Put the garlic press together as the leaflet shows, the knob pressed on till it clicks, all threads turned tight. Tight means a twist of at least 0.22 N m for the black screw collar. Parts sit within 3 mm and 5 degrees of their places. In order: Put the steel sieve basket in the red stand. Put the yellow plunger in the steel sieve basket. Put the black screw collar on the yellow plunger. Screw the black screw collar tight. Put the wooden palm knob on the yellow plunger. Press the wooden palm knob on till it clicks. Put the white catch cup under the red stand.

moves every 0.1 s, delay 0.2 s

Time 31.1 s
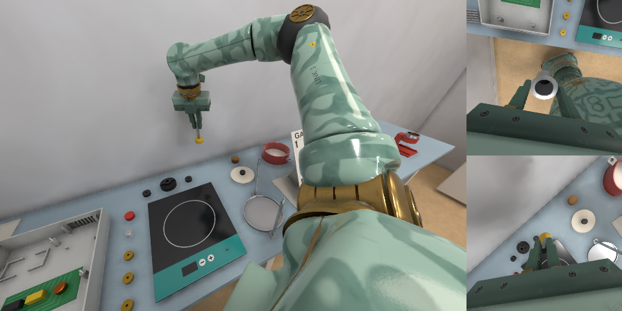C537 R467569381500598521600500500010e533502342 L441563230500600500593500537052e400507170 E444537

hold
hold
B498497498
B494492495
B490487492
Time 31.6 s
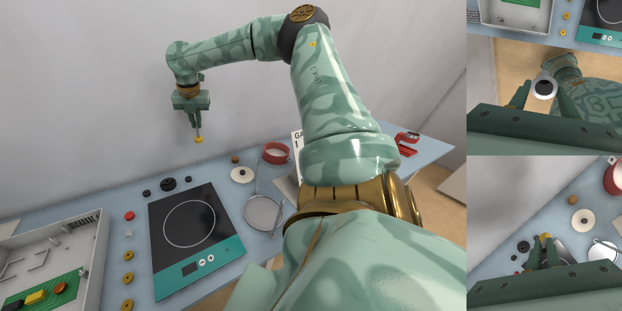C537 R467569381500598521600500500010e534502343 L441563230500600500593500537052e401507171 E444537

B485482489
B481477486
B479472483
B476469481
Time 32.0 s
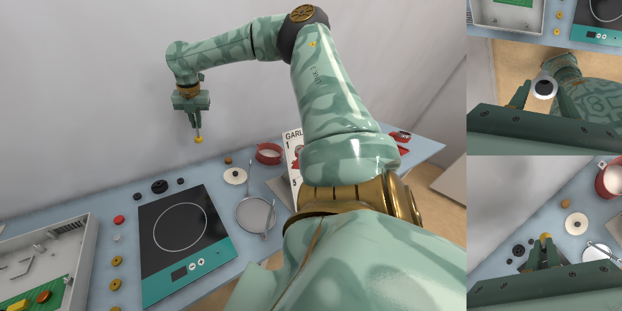C537 R467569381500598521600500500010e536502343 L441563230500600500593500537052e402507172 E444537

B473466479
B471464478
B470463478
B470463477
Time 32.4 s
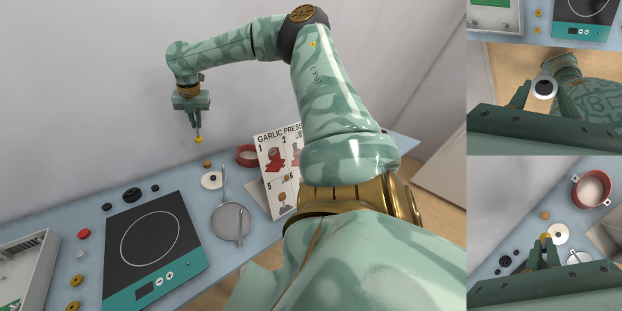C537 R467569381500598521600500500010e533502342 L441563230500600500593500537052e400507170 E444537

B470463477
B471464478
B473466479
B475469481
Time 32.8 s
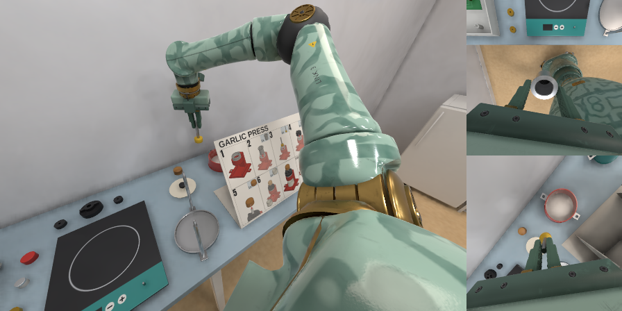C537 R467569381500598521600500500010e533502342 L441563230500600500593500537052e400507170 E444537

B478472483
B482477486
B485482489
B489486491
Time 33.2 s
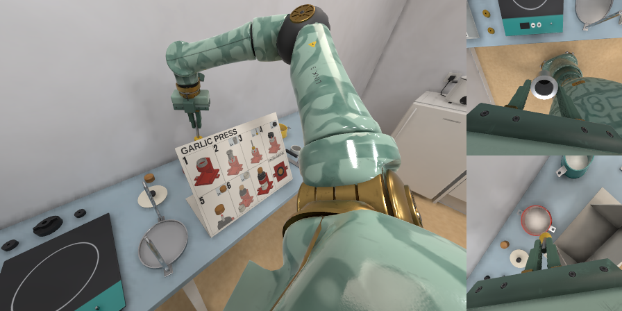C537 R467569381500598521600500500010e534502343 L441563230500600500593500537052e401507171 E444537

B494492495
B498496498
B500496498
B501492496
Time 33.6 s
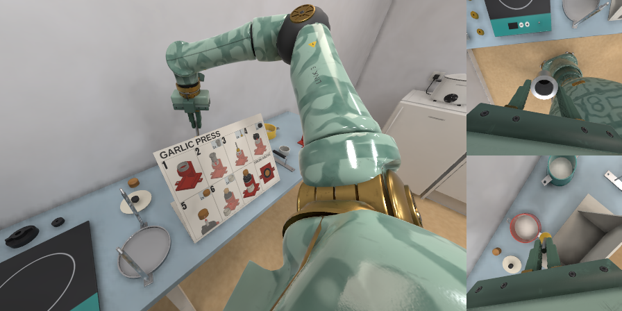C537 R467569381500598521600500500010e533502342 L441563230500600500593500537052e400507170 E444537

B502486493
B503480491
B504475488
B505470486
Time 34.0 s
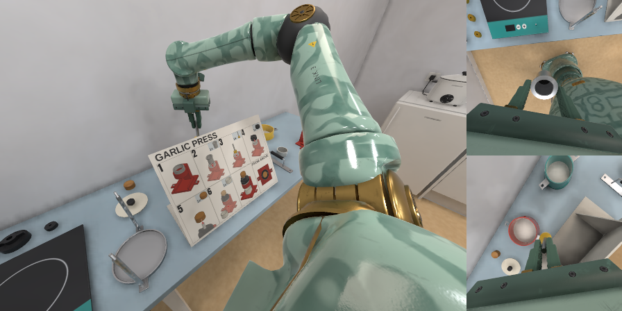C537 R467569381500598521600500500010e533502343 L441563230500600500593500537052e400507170 E444537

B505465483
B505461481
B506457479
B506452477
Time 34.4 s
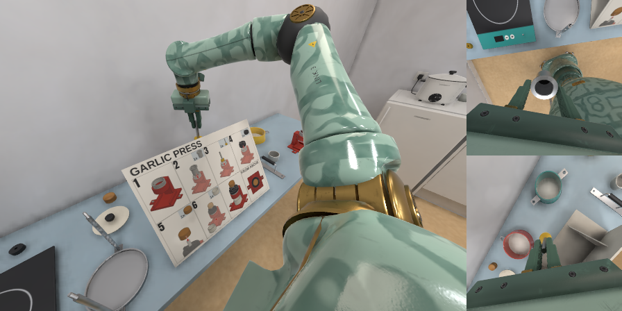C537 R467569381500598521600500500010e533502342 L441563230500600500593500537052e400507170 E444537

B506448475
B507445474
B507443472
B507441471
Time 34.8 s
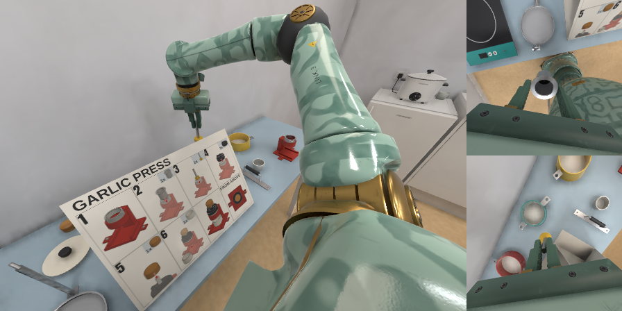C537 R467569381500598521600500500010e533502342 L441563230500600500593500537052e400507170 E444537

B508439471
B508437470
B507436469
B508436469
